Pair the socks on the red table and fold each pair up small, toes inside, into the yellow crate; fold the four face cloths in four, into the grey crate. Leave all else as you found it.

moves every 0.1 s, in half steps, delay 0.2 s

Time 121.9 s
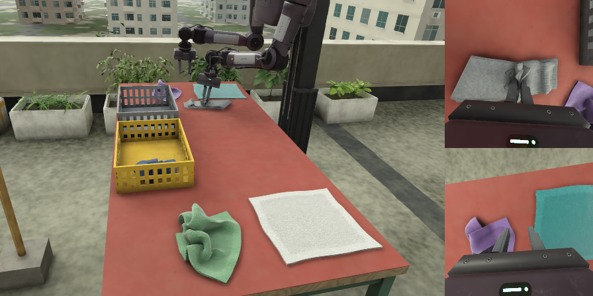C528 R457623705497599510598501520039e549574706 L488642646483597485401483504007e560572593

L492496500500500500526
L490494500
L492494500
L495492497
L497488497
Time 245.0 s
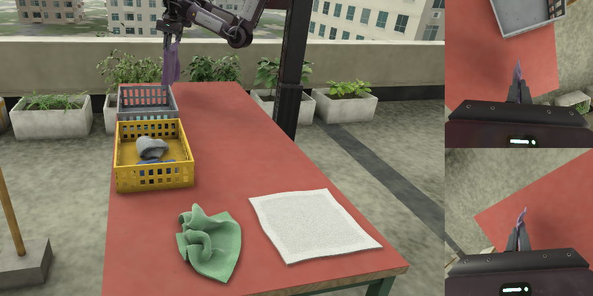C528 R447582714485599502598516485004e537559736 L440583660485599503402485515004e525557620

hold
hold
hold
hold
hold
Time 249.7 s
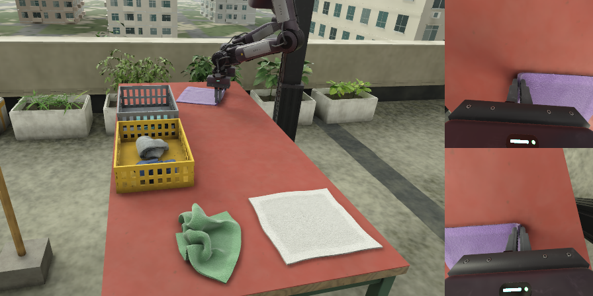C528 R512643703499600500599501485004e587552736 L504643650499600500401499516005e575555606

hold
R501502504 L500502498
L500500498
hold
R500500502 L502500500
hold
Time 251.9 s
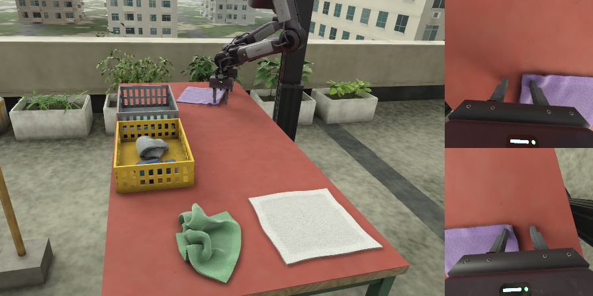C528 R516644703500600500599500485049e589551737 L508644649500600500401500515049e578554605

R508500500 L508500498
hold
L502500500
hold
hold
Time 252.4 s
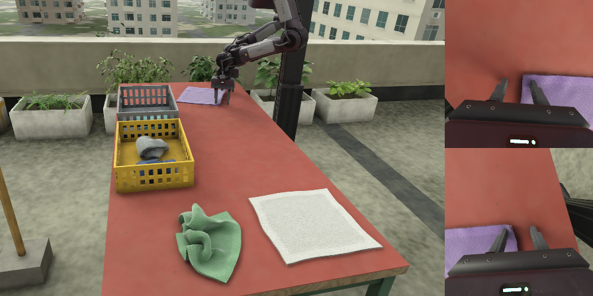C528 R517644702500600500599500485049e590550737 L509644649500600500401500516049e579554605

R502490500 L502488500
R500476500 L500476500
R490468502 L488468501
R479468505498500500497 L476468501502500500497
R462478505498500500497 L461478501
R452490505 L449490501
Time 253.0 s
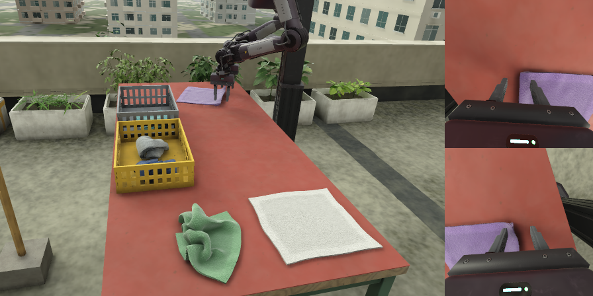C528 R516639703500600500599500485048e590550739 L508639649500600500401500515049e579553603

R446496506 L445496502
R446498504 L445498502502500500496
R446498504498500500500 L447498502
R449500503 L451502503
R460514505 L460516503
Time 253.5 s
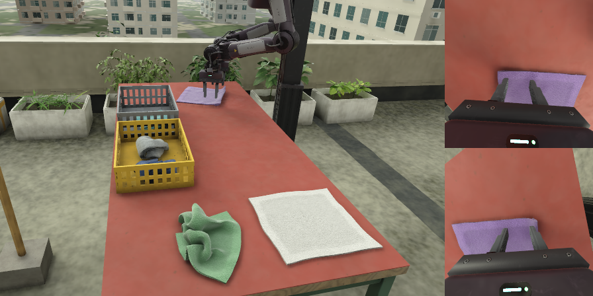C528 R502637704500600499599500485045e583554735 L493637650501600501401500515045e572557609

R470530505 L470528503
R484532502 L482530504
R494526501 L496526501
R500514500 L502514500
hold
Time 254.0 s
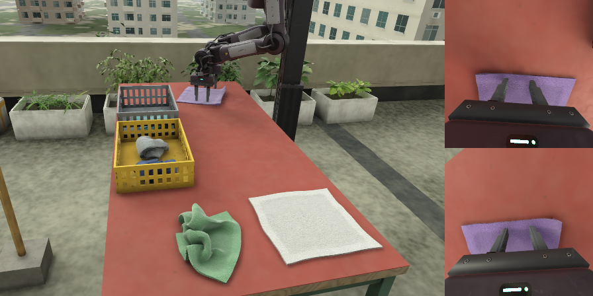C528 R493643705500600498599500484045e575557728 L484642650501600501401501515045e563560616

hold
L500500500
R502502500 L500502500
R502506500 L500504500
R502506500 L502506500
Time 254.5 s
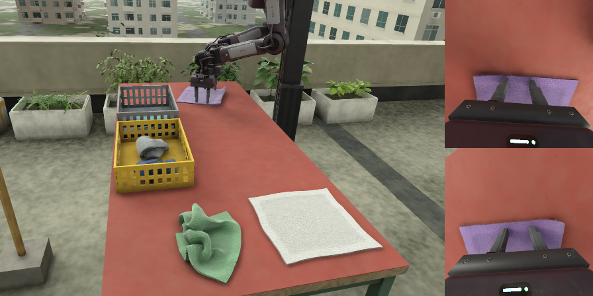C528 R493644705500600498599500485045e575557728 L484644650500600501401500516045e563560616

R502506500500500500497 L502506500
R502508500500500500508 L502506500
hold
hold
L502506500
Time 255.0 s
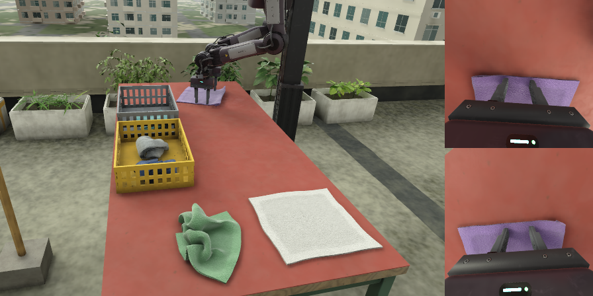C528 R493645705500600498599500485043e574558727 L484645650500600502401500515045e562560617

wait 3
R502506500500500500491 L504504499500500500490
L504504499500500500490
L502504500500500500490
hold
L504506499500498500503
R502506501500500500503
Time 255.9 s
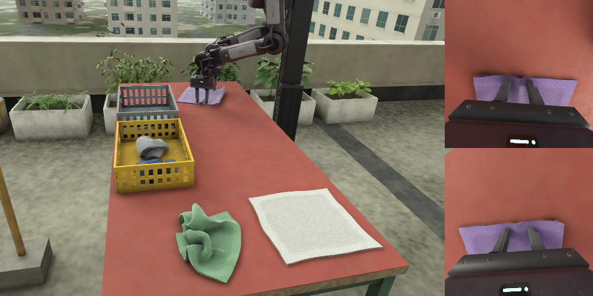C528 R493645705500600498599500485035e574558727 L484645650500600502401500516035e562560617

R502506501500500500495 L504504499500500500495
hold
R502506500
R504506499500500500490 L504506501
hold
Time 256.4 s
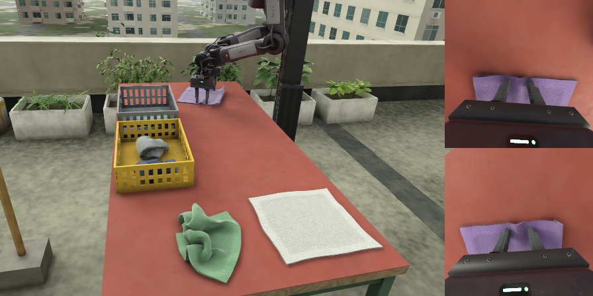C528 R493645705500600498599500485031e574558727 L484645650500600502401499515038e563560617

R504506501500500500504 L504504499
R504506501500500500496 L504504499500500498492
hold
R504506499 L502504501500500500503
hold
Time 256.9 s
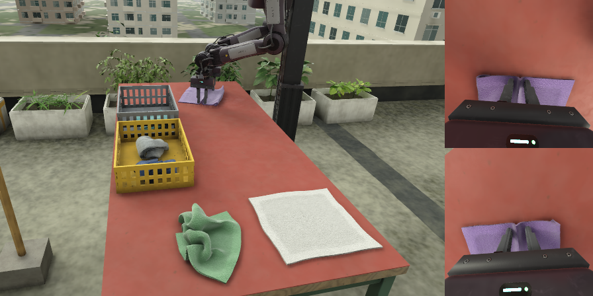C528 R493645705499600498599500485028e574558727 L484645651500600502401500515023e562560617

hold
hold
R502506500500500500492 L504506499500500500495
L504506499500500500490
L504504501500500500490
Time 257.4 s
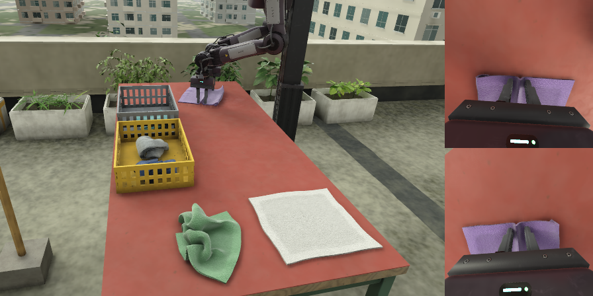C528 R493645705500600498599500485018e574558727 L484645651500600502401500515026e562560617

L504504501500500500490
L504506499500500498503
hold
R502508500500500500494 L504504499500500500495
R502506500 L504504499500500500491
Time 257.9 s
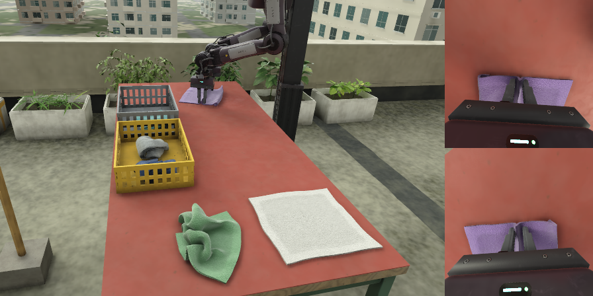C528 R493645705499600498599500484016e574558727 L484645651500600502401500515017e562560617

L504506499500500500491
L504506499500500500491
L504506499500500498503
hold
R504506499500500500496 L504504499500500500497
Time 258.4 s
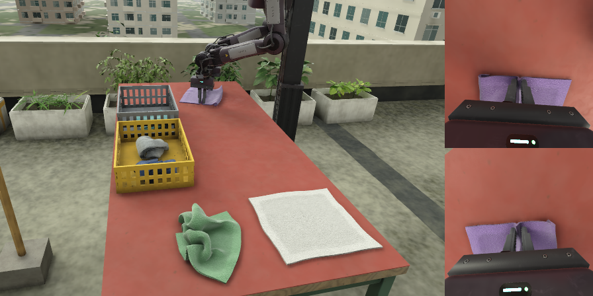C528 R493645705499600498599500484011e574558727 L484645651500600502401499515010e563560617

L504506499500500500494
L504506501500500500494
L504506501500500500494
R502500500 L502500500
hold
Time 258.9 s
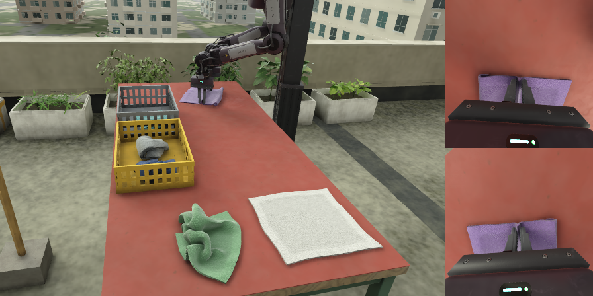C528 R493645705499600498599501484006e574558727 L484645651500600502401499515012e562560617

R502500500500500500505
R502500500
hold
R502498500500500500495 L502498500
R502486500498500500500 L502486500502500500500
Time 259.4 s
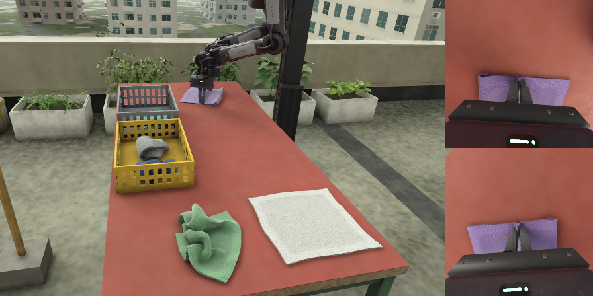C528 R493645705499600499599500484006e574558727 L484645651500600502401499515005e563560617

R500472500496498501500 L502470500504500499500
R498454500 L500454500
R496442501 L494442501
R488438503500500502500 L488438503
R480440503 L480440503500500502500
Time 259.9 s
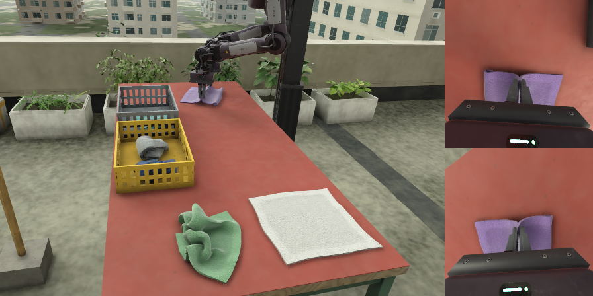C528 R492637705499600497599501485004e576557728 L484637651500600504401500515005e564559617

R472442504500500502500 L473442506501500504500
R466446506501502504500 L467446508501502504500
R461452507501500504500 L461452507499500504500
R455458508501500504500 L455456508499500504500
R449464510501500506500 L448464508501500504500
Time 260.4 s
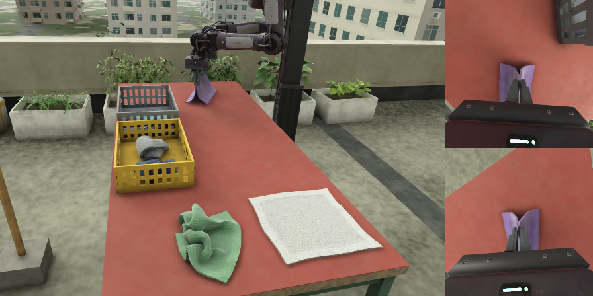C528 R485621706496600497599503485004e573558733 L476621652498600504401497515005e561560614

R449472510499500506500 L449472510501500504500
R457480508 L459480507501500504500
R470488505500500502500 L471488507
R486494503 L486494503500500502500
R498498500
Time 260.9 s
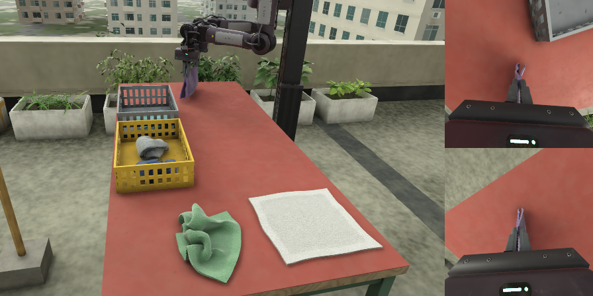C528 R472614709493600497599506485004e563560732 L464613655494600504401494515005e550561616

hold
L504500499
hold
hold
L500500500
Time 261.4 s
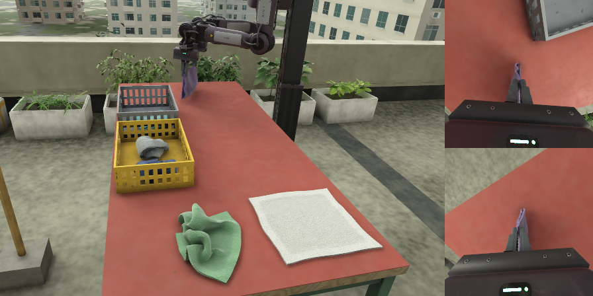C528 R470613709493600498599507485004e561560732 L462613655494600504401493515005e548561617

hold
L502500500
hold
hold
hold
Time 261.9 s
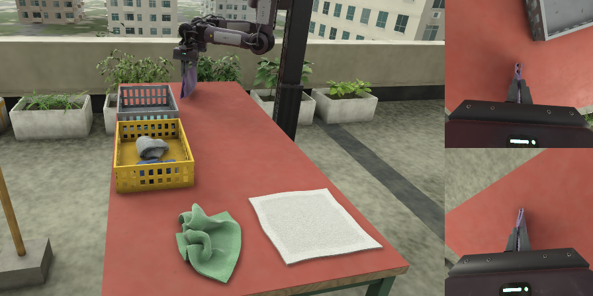C528 R470613709493600497599507485004e561560732 L462613655494600504401493515005e548561617

hold
hold
hold
hold
hold
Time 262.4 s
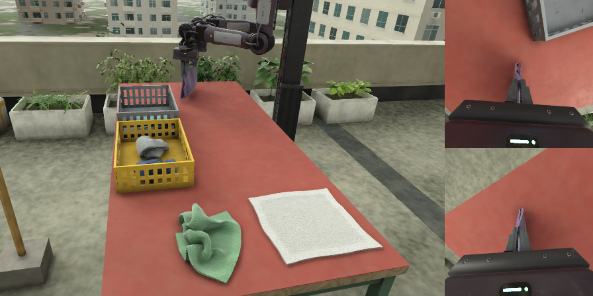C528 R470613709493600497599507485004e561560732 L462613655494600504401493515005e548561617

hold
hold
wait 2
R502500500500500502500 L504500499
R508506500 L508506498500500502500
R514512499501502504500 L514512497501500504500
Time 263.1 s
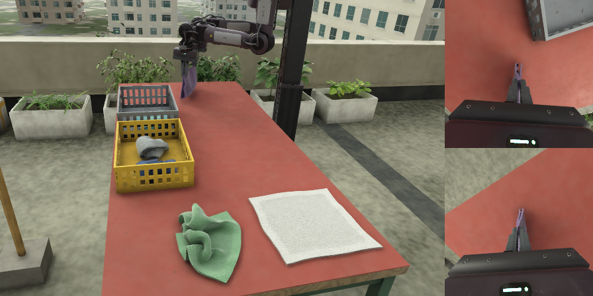C528 R470613709493600497599507485004e561560732 L462613655494600504401493515005e548561617

R522520497501502506500 L521520495501500506500
R530524495502500508500 L530524495502500508500
R534524494500500510500 L534524496502500508500
R534524494500500510500 L536524496502502508500
R534524494502500508500 L536524494502502508500
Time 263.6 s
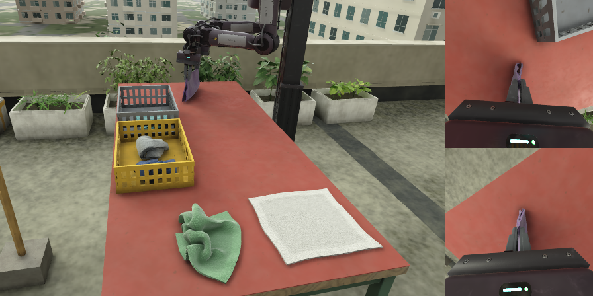C528 R474618709489599499598511485004e567559734 L466618654490599505402489515005e554561616

R534522496502500508500 L534522494500500508500
R534524496502500508500e533488519 L534522494500500508500
R534524494500500510500e529486520 L534524494502500510500e537490481
R534524494500500510500 L534524494502500510500
R536524494500500508500 L534524496502500508500
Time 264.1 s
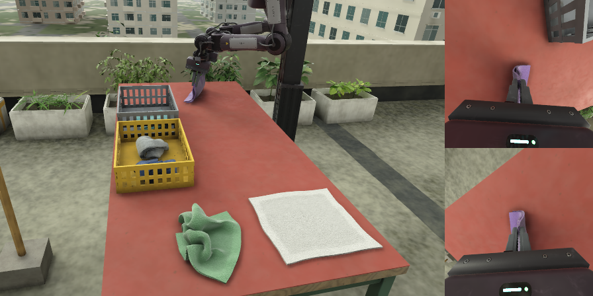C528 R484624707481598500597518485004e577556737 L475624653483598506403482516005e565559611

R534526496502500508500 L534526496502500508500
R534526494502500508500 L534526494502500508500
R532524495502500510500 L534524494500500508500
R534524496502500510500 L534524494500500508500
R536524496502500508500 L536524496502500510500
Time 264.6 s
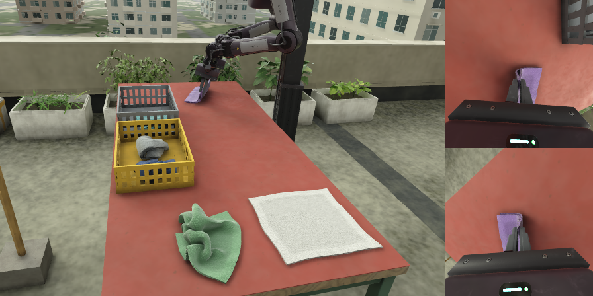C528 R493632706474597500595526485004e585553740 L484632651475597508405474515005e575555607

R534524494500500510500 L536524496502500510500
R534524494500500510500e515488511 L534524494502500508500
R534522494502500510500 L532522495502500508500
R528518498502500508500 L526518496500500508500e515490484
R520512497 L520512497499500506500
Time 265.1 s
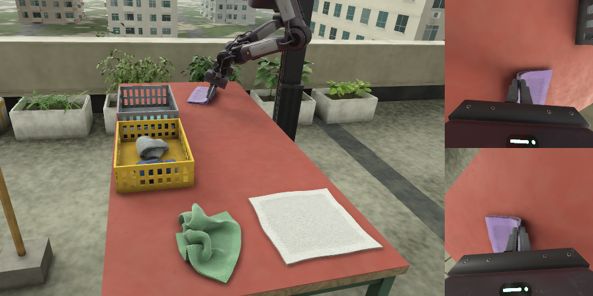C528 R502639704466594502593534485004e590549743 L494639650468594509407467515005e583551604

R508506498500500502500 L510506498
R504502499500500502500 L504502499
hold
hold
hold
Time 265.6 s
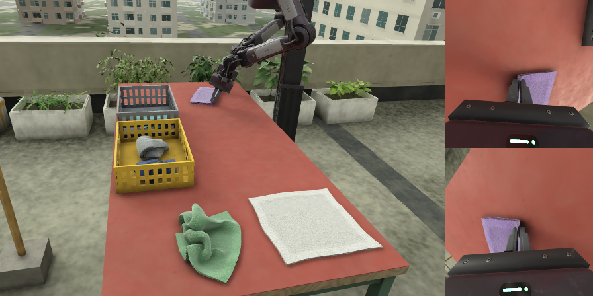C528 R506642704462592502591538486004e592548744 L498642649463593509408462515005e585550602

hold
R500500500
R498500500
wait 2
R500500500500500500510 L500500500500500500506
R504500499500500498518 L502498500500498500517
R518496498499500496500 L518494498501498496500
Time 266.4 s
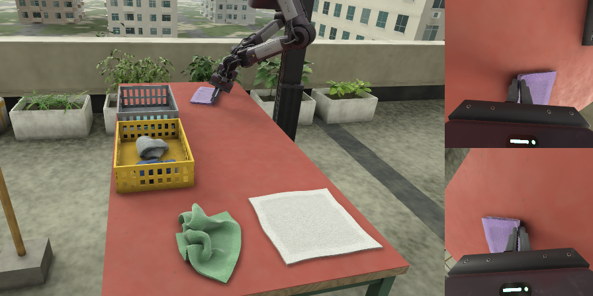C528 R506642704462593502591538486004e592548744 L498642649464593509408463515005e585550602

R536490494498500490520 L536490496500500490519
R543474492498500482500 L542476494496502482500
R538460495497500476500 L538460495495504477504
R523466501497500480500 L520464499494514481500
R506478509500500490500 L501476506491524490504
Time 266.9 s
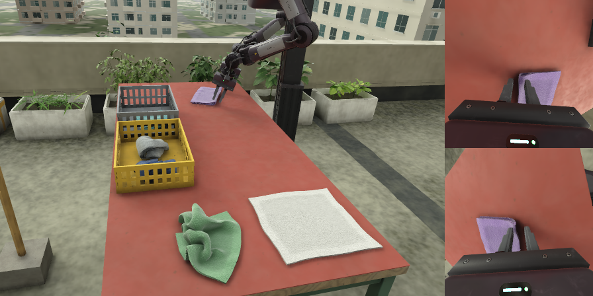C528 R512639703470595501594530485024e595546744 L504639649471595508406470515024e588548601

R498482519503500493500 L491480512491530496500
R497482523503500493503 L488478517491532496503
R496480528501502494500 L487478522491532496500
R497480530501500494504 L485480524491530496504
R497480530503500493500 L485482526493530496500
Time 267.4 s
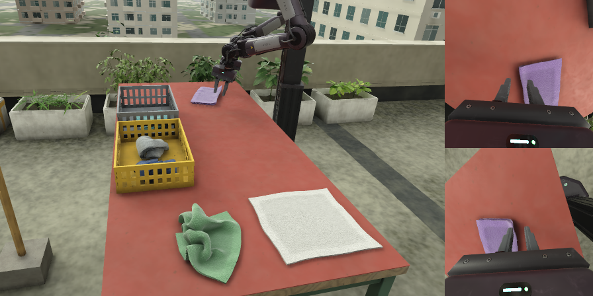C528 R515632706481598501597519485024e596545745 L505631651482598505409482537035e582550596

R496482528e502496508 L485486524493530497500
R494486526501500496500e504496501 L485492522493532497500
R495488522 L485496522496532499505
R494488520500498498500 L483496524496532499500
R494488520500498498500 L482496527496532499500
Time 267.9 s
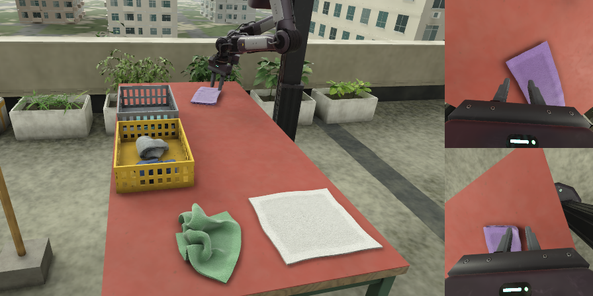C528 R513627714487599502598513485028e597543746 L500627657486599502424488564039e568555593

R495490522499498496500 L480496527498532499500
R495490522 L480498527498532499505
R493490522500500498500 L480496529496532501500
R493490522501498496500 L482496527496532501500
R494490520 L483498524496532499500
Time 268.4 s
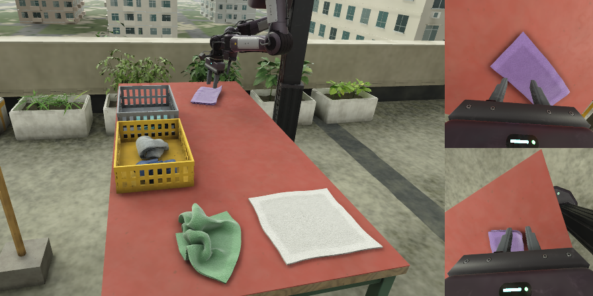C528 R511624720490599501599510486028e600542740 L495626665488599503447492585049e561558598

R494490518500498498500 L487498524496532499504
R496490519500498498500 L491498523496532499500
R497488521500498498500 L494500520498532499500
R497488523500498498500 L495502522498532499500
R496486526501496498500 L497506523498532499500
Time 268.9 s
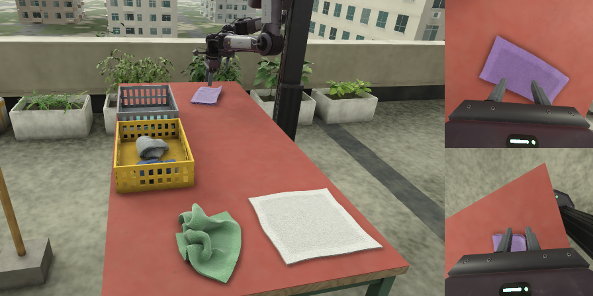C528 R509621725492600501599508488028e600543733 L490626672489599501476496597053e554560603

R496486526501494498500 L499510521498532500500
R497488523 L501512520498532500500
R502492516500496498500 L503512514498526499500
R503494512 L505508505498516500500
L506504499498508500500
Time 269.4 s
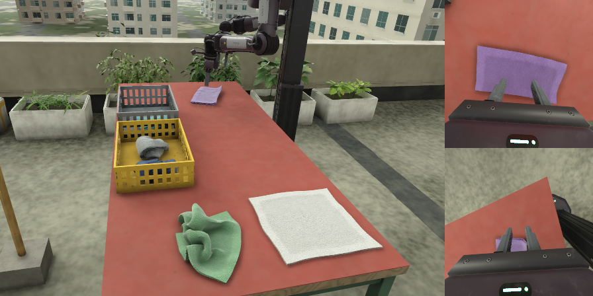C528 R508618732494600501600506492028e599544726 L489628678491600502507499600053e550560607

hold
hold
hold
hold
hold
R501498498
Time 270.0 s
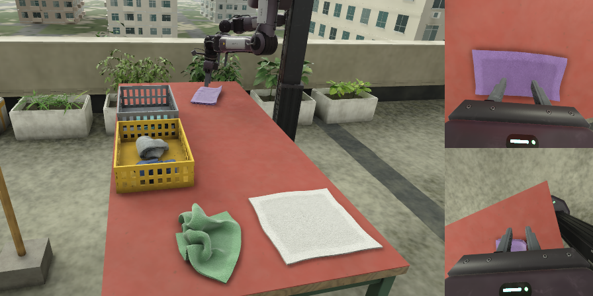C528 R508617734495600500600505493028e599544723 L490630679491600501515500599053e549560607

hold
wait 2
R502498500 L502508501
L502518501
L500528502
L501534504
